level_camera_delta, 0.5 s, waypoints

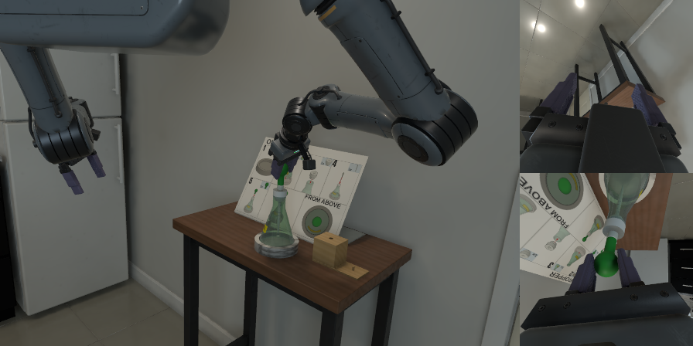R 73 246 1013, -11 77 63, -79 32 -53, 37. L -496 329 1096, 32 93 17, 25 -25 93, 94. Base. Camera 1343, 1 25 97, 100 -5 0

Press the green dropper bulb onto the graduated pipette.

R501511497499500500488 L500500500 B500500500
